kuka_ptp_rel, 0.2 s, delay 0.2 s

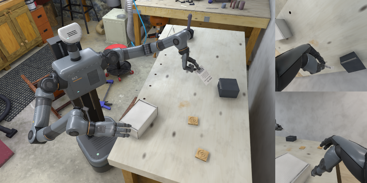R joints 37 43 -16 118 74 -58 32, 581 -36 188, -1 68 -73, 83 42 38, 84, tips 17 -4 124, 28 97 125, 6 97 124, -17 97 121. L joints 17 79 22 82 -108 93 37, 548 569 222, 77 49 -41, 13 51 85, 0, tips 16 -41 123, 24 -51 124, 6 -45 64, -14 -43 56. Torso joints 573. Base. Camera 1115 -275 984, -60 40 -70, 61 79 -6

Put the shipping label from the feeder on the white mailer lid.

L: PTP_REL {A1 -1.56, A2 -0.66, A3 2.03, A4 5.92, A5 3.95, A6 2.32, A7 -2.61}
